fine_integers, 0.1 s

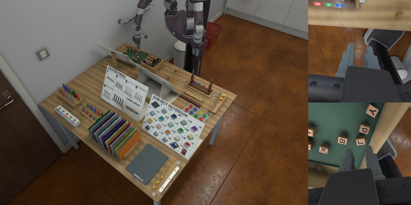R 446 -113 73, 0 1 -100, -46 -89 -1, 25. L 138 430 269, -1 0 -100, 35 -94 -1, 23. Base. Camera 1013 1646 1420, -24 -59 -77, -91 41 -3
44614,-11320,7279,-30453,7461,50,2512,13819,43017,26927,-30888,-5510,186,2315,0,0,0

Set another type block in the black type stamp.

44805,-11760,6695,-30235,8252,-70,2512,13810,43044,26916,-30889,-5509,190,2315,4,-5,0
